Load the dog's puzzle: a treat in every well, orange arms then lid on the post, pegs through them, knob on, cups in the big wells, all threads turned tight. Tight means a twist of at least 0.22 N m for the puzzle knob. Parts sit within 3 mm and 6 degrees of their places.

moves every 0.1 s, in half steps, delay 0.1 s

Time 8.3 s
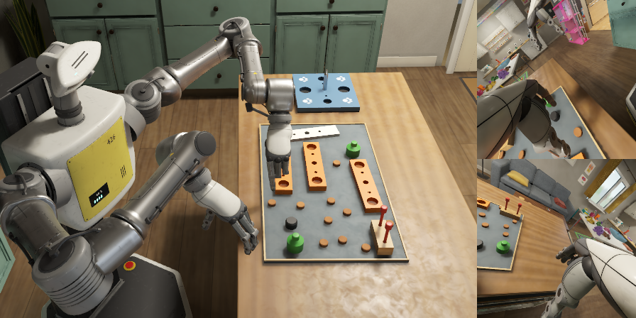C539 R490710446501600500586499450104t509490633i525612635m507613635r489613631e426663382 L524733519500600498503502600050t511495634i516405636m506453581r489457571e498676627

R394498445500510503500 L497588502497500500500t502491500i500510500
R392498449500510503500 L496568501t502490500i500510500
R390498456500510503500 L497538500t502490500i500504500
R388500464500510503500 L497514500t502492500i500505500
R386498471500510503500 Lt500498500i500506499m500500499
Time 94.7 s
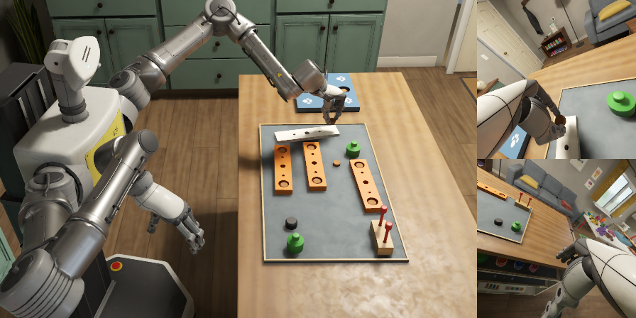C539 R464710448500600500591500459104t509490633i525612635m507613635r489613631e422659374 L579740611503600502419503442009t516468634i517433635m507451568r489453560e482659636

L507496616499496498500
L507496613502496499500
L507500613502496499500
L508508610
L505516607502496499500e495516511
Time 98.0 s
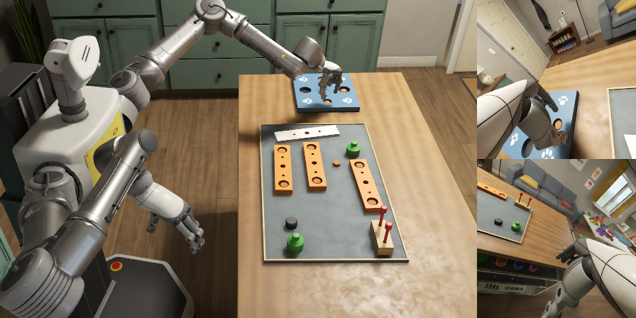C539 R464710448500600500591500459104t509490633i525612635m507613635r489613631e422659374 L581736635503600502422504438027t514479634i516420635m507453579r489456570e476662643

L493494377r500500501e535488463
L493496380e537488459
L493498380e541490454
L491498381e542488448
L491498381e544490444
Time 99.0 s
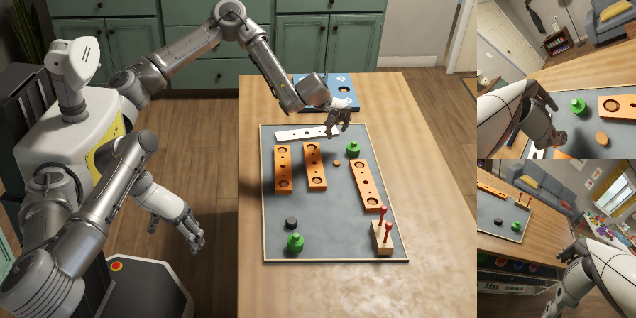C539 R464710448500600500591500459104t509490633i525612635m507613635r489613631e422659374 L578737574503600502422503438027t514479634i516419635m507453580r489456571e495657617

L495550425e538526443
L496558456e529534465
L497542485e516524484
hold
hold
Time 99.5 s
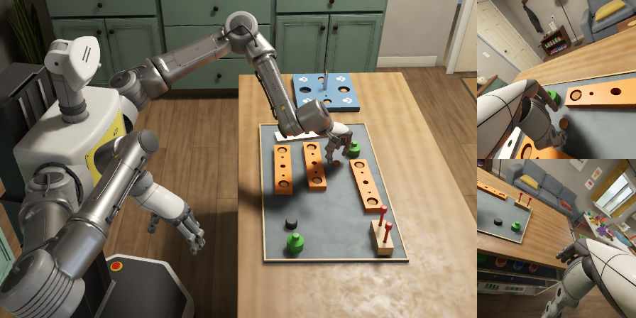C539 R464710448500600500591500459104t509490633i525612635m507613635r489613631e422659374 L578748563502600502422503438027t514479634i516419635m507453580r489456571e501662608

hold
hold
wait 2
L500498503
hold
hold
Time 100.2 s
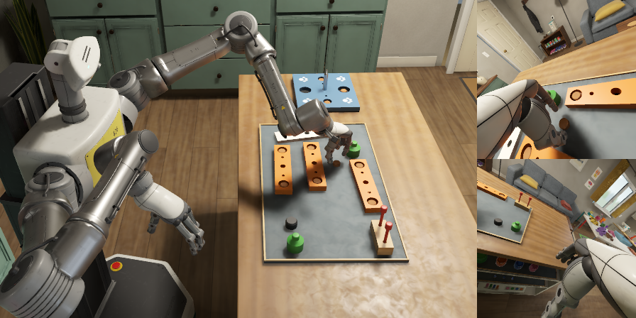C539 R464710448500600500591500459104t509490633i525612635m507613635r489613631e422659374 L578747563502600502422503438027t514479634i516419635m507453580r489456571e501662609

hold
L497514502t501497500i500503500
L497526502499502498500t501494500i500507500
L497530502t502491500i500510500
L497520502t501490500i500511500
L497510500t501490500i500510500
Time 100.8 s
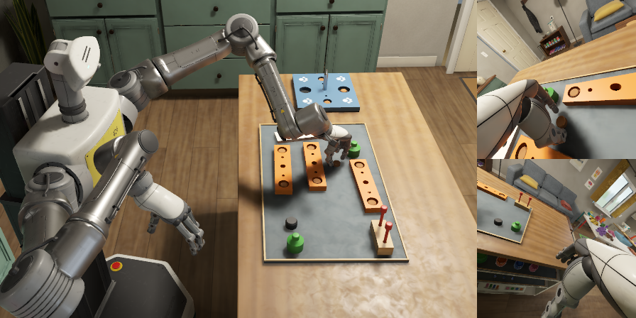C539 R464710448500600500591500459104t509490633i525612635m507613635r489613631e422659374 L578752563503600502421503438017t515472634i516427636m507453580r489456571e502665609

Li500505500
Lt500499500
L501500504t500498499i501505498
L499476513t500494498i501510497m500500497r500500497
L496450525502498499500t501489497i502512496e485472513
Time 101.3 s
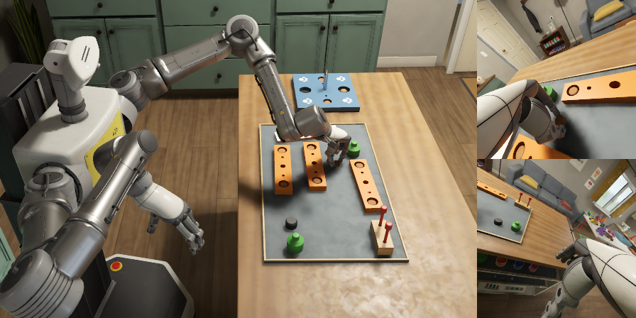C539 R464710448500600500591500459104t509490633i525612635m507613635r489613631e422659374 L578752563503600501421503439011t515470634i517433635m507453580r489456571e501664610

L490438554502496499500t501489497i502510497m500500496r500500497e471464535
L485446585500496500500t500490498i501508498m500500497r500500497e460474558
L484466608498494501500t501492498i501507498m500500497r500500497e455488571
L484484615500494500500t501491498i501509498m500500497r500500497e454496570
L486494614501494502500t501490497i502510497m500500497r500499497e455500564
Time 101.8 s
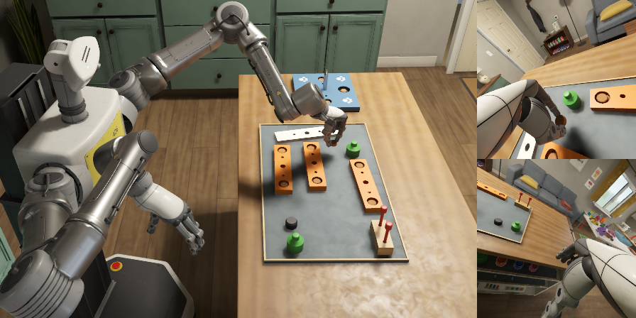C539 R463710448500600500591500459104t509490633i525612635m507613635r489613631e421659374 L575741582503600501424503436010t515469634i517434635m507453575r489456566e491658625

L486496614501496502500t501489497i502511497m500500497r500499497e454506563
L484496615500494500500t501489497m500500497r500499497e453508561
L482498616500494500500t501489497m500500497r500499497e452508557
L483498613502494499500t501489497m500500497e453510551
L484498612e454510545
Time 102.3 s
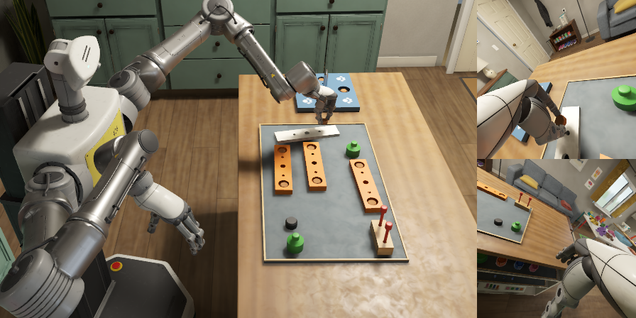C539 R464710448500600500591500459104t509490633i525612635m507613635r489613631e422659374 L571740611503600502426503432009t515468634i517434635m507452570r489455561e478660640

L483496613500494500500t501489498m500499498r500499499e454510543
L483494613500494500500t501490498i501509497e455506537
L484496615502494499500i501511497
L484496612502496499500t501489497
L484498612500494500500t501489497
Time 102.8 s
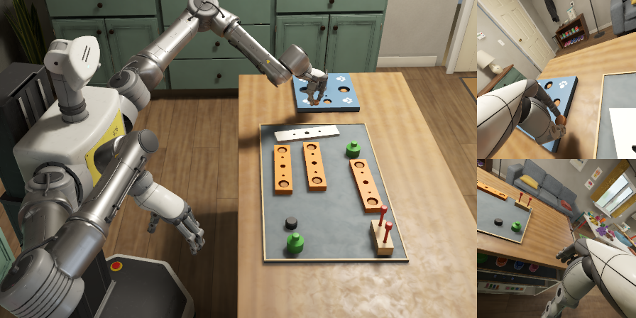C539 R464710448500600500591500459104t509490633i525612635m507613635r489613631e422659374 L567740641503600502430503429010t515469634i517434635m507451568r489454560e465662650

L483498610500494500500t501489497
L483506610502494499500
L484514605502496499500
L489530577502496499500
L491538546
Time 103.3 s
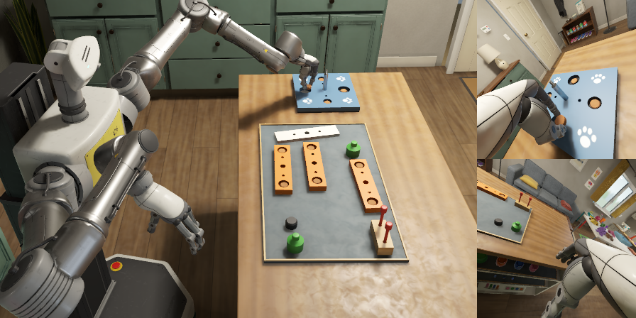C539 R464710448500600500591500459104t509490633i525612635m507613635r489613631e422659374 L564743669502600502432503426010t515468634i517434636m507451567r489454560e459666655

L496526518
Lt501491498i501509497
Lt501495499i501506498m500500501
Lt501496499i501504499m500500502r500501502
Lm500501503r500501503
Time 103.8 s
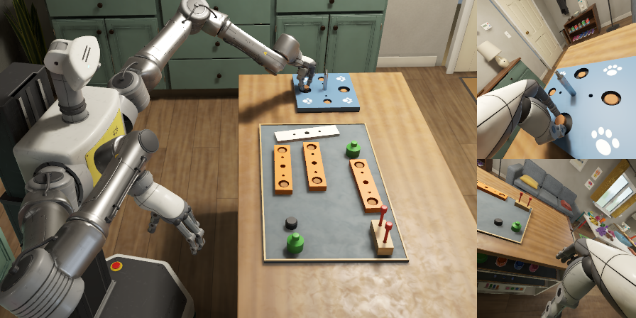C539 R464710448500600500591500459104t509490633i525612635m507613635r489613631e422659374 L563747672503600503433504426010t515469634i517434635m507451568r489454560e460667655

Lm500501503
L498498497
hold
hold
L496496498
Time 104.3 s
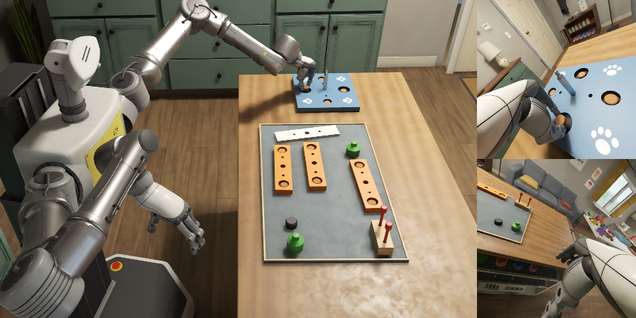C539 R464710448500600500591500459104t509490633i525612635m507613635r489613631e422659374 L563747672503600503433504426010t515469634i517433636m507453571r489455563e460667655

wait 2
L499498498498500501500t501498499i500503499
L497500500t500499500i500501500
Lt500501500i500499500
L497498500i500499500
Lt500501500i500499500
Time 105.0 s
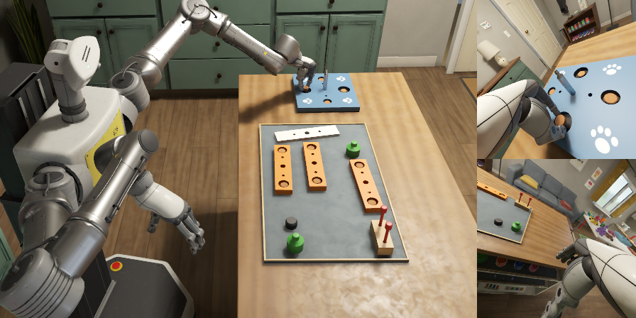C539 R464710448500600500591500459104t509490633i525612635m507613635r489613631e422659374 L563748672502600502433503426012t515470634i517432636m507453571r489455563e460667655

Lt500501500i500498500
Lt499505500i500495500
L498492497t499508500i500491500m500500502r500501504
L499466491500502500500t498510500i499489500r500501505
L496440478500506500500t498511500i499488500m499500507r500501506
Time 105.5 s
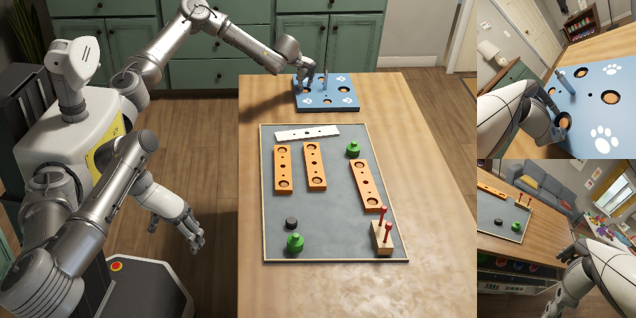C539 R464710448500600500591500459104t509490633i525612635m507613635r489613631e422659374 L563747672502600502433503426021t514476634i517425636m507453572r489455565e459666656

L495434445499514498500t498511500i499489500r500501504
L494444413500522500500t498511500i500489500m500500506r500501503
L495464393500524500500t498511500i500489500m500500503
L493482384500524500500t499507500r500500501
L494492381498524501500t499503499i500496499
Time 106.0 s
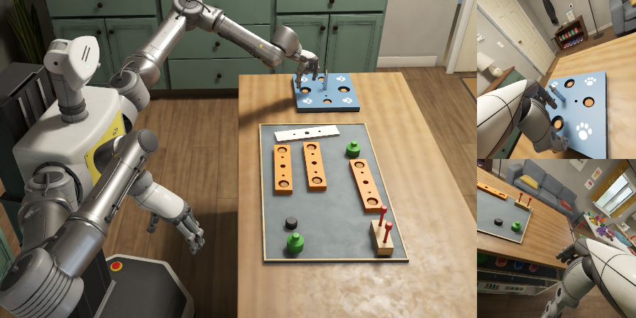C539 R464710448500600500591500459104t509490633i525612635m507613635r489613631e422659374 L562735654503600502423504437047t511493634i516407636m507453580r489457571e455664657

L494496381498526501500e520488486
L494498381498526501500t500499500
L494496381498524501500
L494498381498524501500
L492498383498524501500
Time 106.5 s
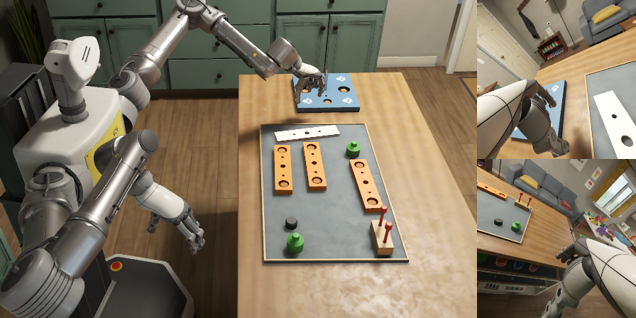C539 R464710448500600500591500459104t509490633i525612635m507613635r489613631e422659374 L561734624503600501411503455049t511493634i516405635m507453580r489456571e461662653

L492498383498524501500
L492496383498524501500e544488469
L494498381498526501500e548486463
L494496381500526500500e548488461
L493498384500524500500e550492457
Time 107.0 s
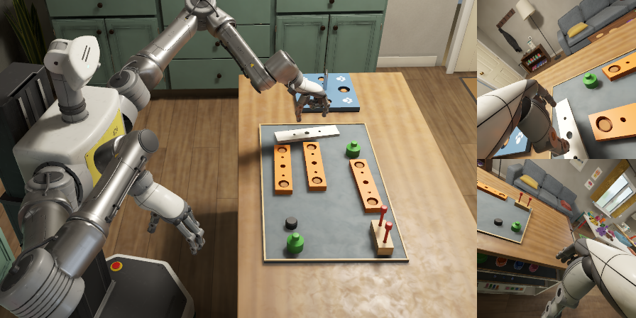C539 R464710448500600500591500459104t509490633i525612635m507613635r489613631e422659374 L560734594502600500403502475048t511493634i516405635m507453580r489456571e471659645

L493500384498524501500e551492454
L493506384498524501500e554496449
L492514390498524501500e553500450
L493530414499520498500e546510457
L495540445499514498500
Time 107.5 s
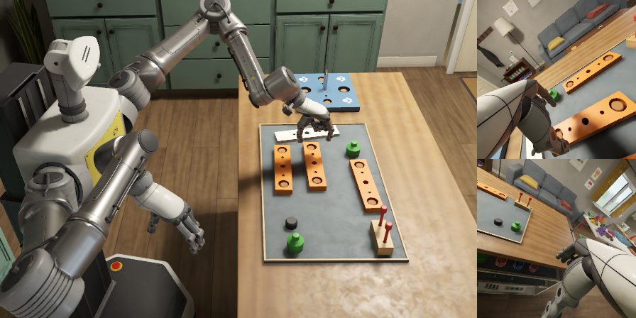C539 R464710448500600500591500459104t509490633i525612635m507613635r489613631e422659374 L559736565501600500400501496048t511493634i516405635m507453580r489456571e484658634

L497532475
hold
hold
hold
hold
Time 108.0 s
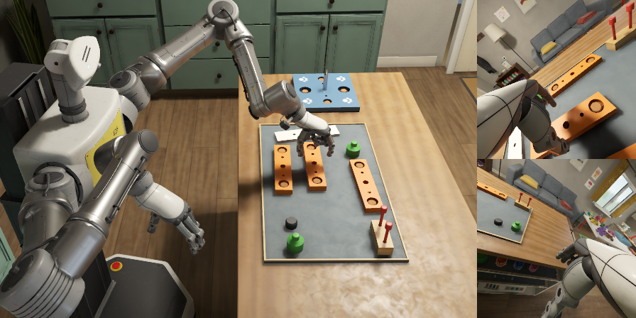C539 R464710448500600500591500459104t509490633i525612635m507613635r489613631e422659374 L559741560502600500400502500048t511493634i516405635m507453580r489456571e486661632

hold
hold
L500498503
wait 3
Lt500501500i501499501m500500501
Lt499504500i502495501m499499512
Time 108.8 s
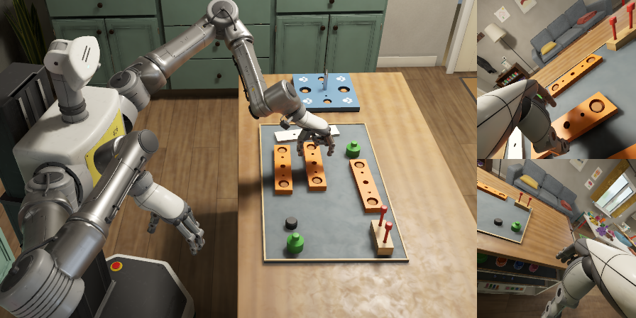C539 R464710448500600500591500459104t509490633i525612635m507613635r489613631e422659374 L559741560502600500400502500049t511493634i516404635m507453580r489456571e486661632

Lt498510500i506492501m498485536
Lt498514499i506487499m499462550
Lt498513499i506491500m501439541
Li504493500m502454520
Li503496499m502473502
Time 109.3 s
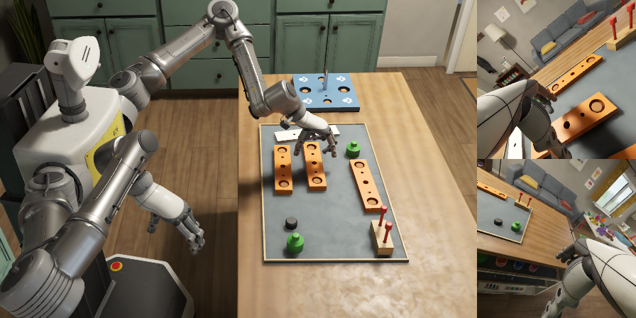C539 R464710448500600500591500459104t509490633i525612635m507613635r489613631e422659374 L559741560502600500400502500099t509510633i524390636m506399636r489456571e486661632

Lm501488499
hold
hold
L497504500t501496501i500505501m500505501
L497510500501502502500t501492501i500509501m500509501
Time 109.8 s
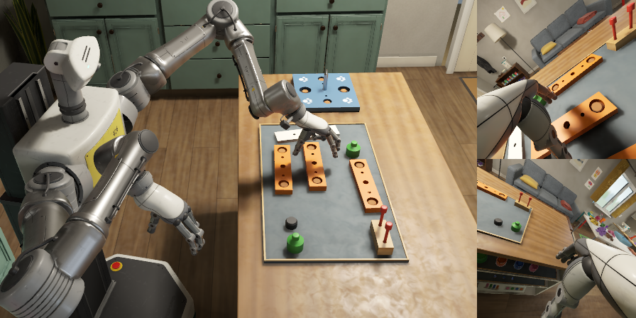C539 R464710448500600500591500459104t509490633i525612635m507613635r489613631e422659374 L559742560502600500400502500104t509509633i526388635m507388635r489456571e486661632

L498514501t502490500i500511500m500512500
L498512501t502489500i500511500m500511500
L498512501t502490500i500510500m500511500
L497514500t502490500i500510500m500511500
L498522501t502490500i500511500m500511500
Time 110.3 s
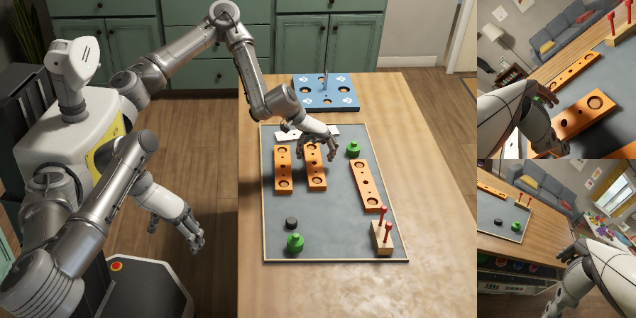C539 R464710448500600500591500459104t509490633i525612635m507613635r489613631e422659374 L559746560501600500400501501071t511493634i526406635m507406636r489456571e487663632

L498530501t502489500i500511500m500511500
L498528501t502489500i500511500m500511500
L497522500t502490500i500505500m500505500
L497510500t500502500i500505500
Lt500496500i500503500m500503499
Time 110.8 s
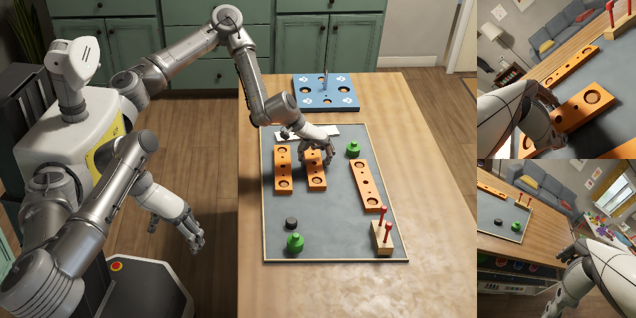C539 R464710448500600500591500459104t509490633i525612635m507613635r489613631e422659374 L559752560501600500400501501049t513482634i526417636m507417636r489456571e489666631

Lt500488498i499507499m499508498r500500497
Lt501479496i499508498m499510497
Lt501480497r500500497
L500494500t501479496i499510498m500511497r500500497
L501470504t501479497r500500497
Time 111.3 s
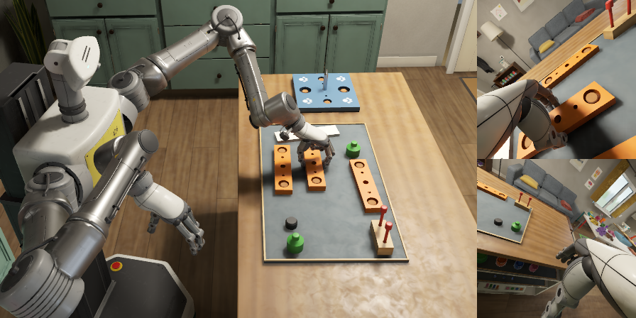C539 R464710448500600500591500459104t509490633i525612635m507613635r489613631e422659374 L559752560501600500400501501047t513482634i525419635m507419635r489456567e489666631

L501440512t501479497r500500497e484468504
L504418534t501479496r500499497e467458519
L510414559t501479496r500499497e454462533
L515430583t501479496i499510499r500499497e449476542
L518450598500498500500t501479496e450486541
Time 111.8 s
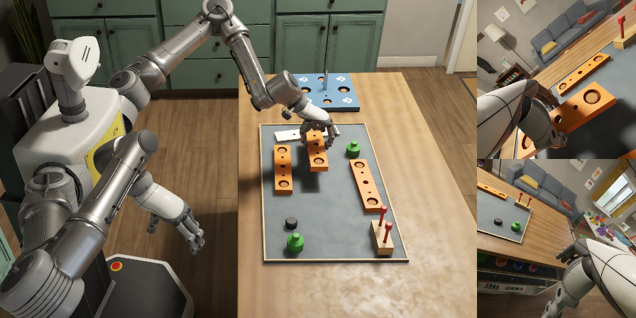C539 R463710448500600500591500459104t509490633i525612635m507613635r489613631e422659374 L561735571501600500400501501047t513482634i525419635m507419635r489455562e479658638

L520468606t501479496r500499498
L521476608t501479496
L522480610t501479496r500498499
L522478610t501479496m500511498
L521478608t501479496e471502521
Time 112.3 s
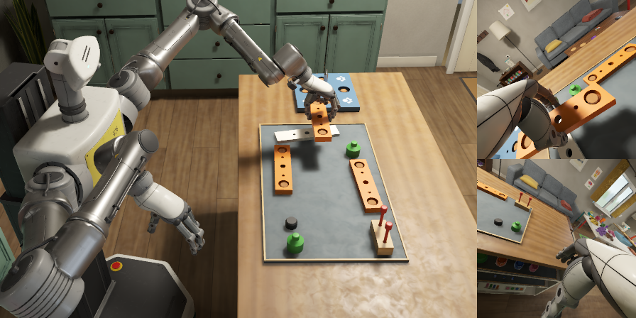C539 R464710448500600500591500459104t509490633i525612635m507613635r489613631e422659374 L567729599501600500400501500047t513482634i525419635m507419635r489453560e467659648

L521478608t501479496e474498516
L521478608t501479496e481500511
L520480606t501479496e487502509
L520480606502498499500t501479496
L521478608t501479496
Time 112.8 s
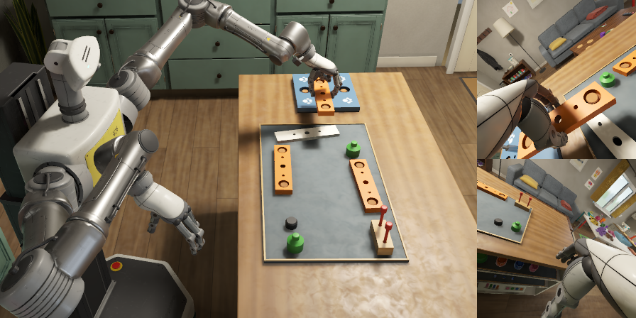C539 R464709448500600500591500459104t509490633i525612635m507613635r489613631e422659374 L573724627501600499400501500047t513482634i526419635m507419636r489453560e462659652

L521478608t501479496
L521478608t501479496
L521480608t501479496
L521482608t501479496e532504482
L520488606502498499500t501479496
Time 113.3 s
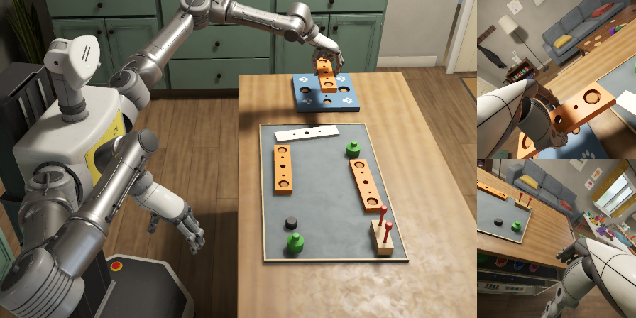C539 R464710448500600500591500459104t509490633i525612635m507613635r489613631e422659374 L579720655501600499400501500047t513482634i526419635m507419636r489453560e465661651

L520496599t501479496
L512516575t501479496
L508530546t501479496
L502522520t500479496
Lt500479496
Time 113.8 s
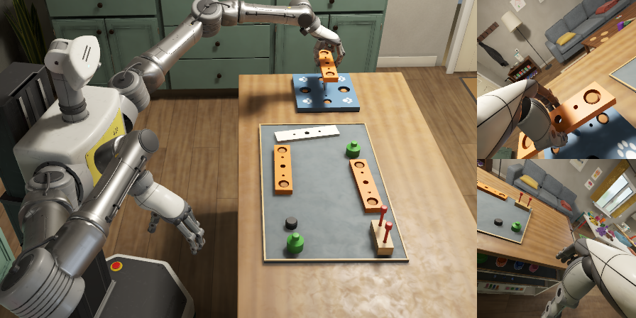C539 R464710448500600500591500459104t509490633i525612635m507613635r489613631e421659374 L582725672501600499400501499047t513482634i526419636m507419636r489453560e473666647

L496496498t500479496
Lt500479496
Lt500479496
L499500498t500479496
L498504497501498502500t500479496
